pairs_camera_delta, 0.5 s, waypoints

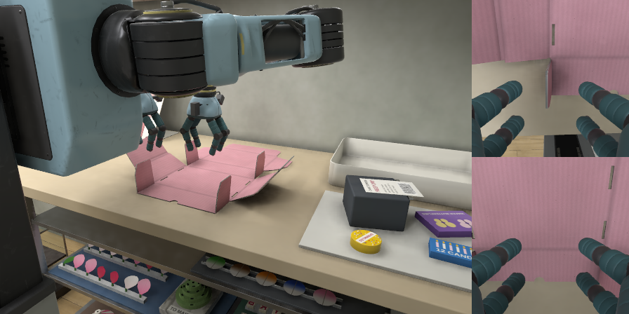R -82 -29 846, -2 94 34, 89 17 -41, 50, tips 19 -33 131, 19 33 131, -19 33 131, -19 -33 131. L -245 -38 853, 2 95 33, 89 13 -43, 49, tips 18 33 131, 19 -33 131, -19 -33 131, -19 33 131. Base. Camera 1223, 1 -95 -33

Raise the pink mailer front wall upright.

R: position x=-5 y=+5 z=+1 rotation rx=-0.8 ry=+0.0 rz=-0.6 grip=+2 thumb thumb_x=+0 thumb_y=-3 thumb_z=+0 index index_x=+0 index_y=+3 index_z=+0 middle middle_x=+0 middle_y=+3 middle_z=+0 ring ring_x=+0 ring_y=-3 ring_z=+0 | L: position x=-3 y=+7 z=-4 rotation rx=+0.6 ry=-0.3 rz=+1.3 grip=-2 thumb thumb_x=+0 thumb_y=-2 thumb_z=+0 index index_x=+0 index_y=+2 index_z=+0 middle middle_x=+0 middle_y=+2 middle_z=+0 ring ring_x=+0 ring_y=-2 ring_z=+0 | base forward=+0 left=+0 turn_left=+0.0
